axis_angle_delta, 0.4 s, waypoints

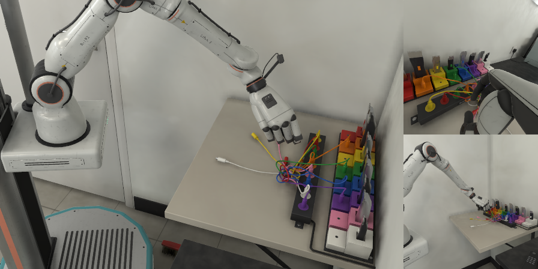R 789 -61 85, 40 8 -91, 26 -97 3, 16, tips 24 40 154, 25 93 156, 9 62 105, -14 57 94, -30 55 85. Base. Camera 392 -1119 919, 8 79 -61, 100 -9 2

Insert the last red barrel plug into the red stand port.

position: -0.2 -0.2 -0.2; rotation: 0.58 -0.13 -0.80 2.9; thumb: 0.0 0.0 0.0; index: 0.0 0.0 0.0; middle: 0.0 0.0 0.0; ring: 0.0 0.0 0.0; little: 0.0 0.0 0.0
